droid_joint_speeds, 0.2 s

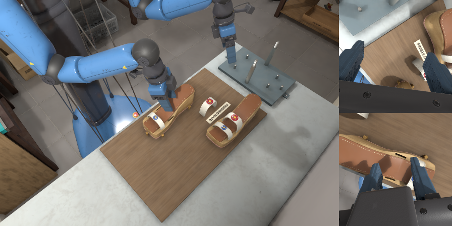R joints -29 5 111 -2 -98 5, 467 -9 146, 28 12 -95, 40 -92 0, 47. L joints 8 9 114 0 -103 -149, 531 279 191, 34 5 -94, 60 -78 18, 94. Torso joints 747. Camera 725 -377 809, -30 43 -85, 81 58 1

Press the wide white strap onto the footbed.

[0.05, 0.40, -0.49, 0.37, 0.08, -1.10, 0.48, 0.00, 0.00, 0.00, 0.00, 0.00, 0.00, 0.00, 0.000]
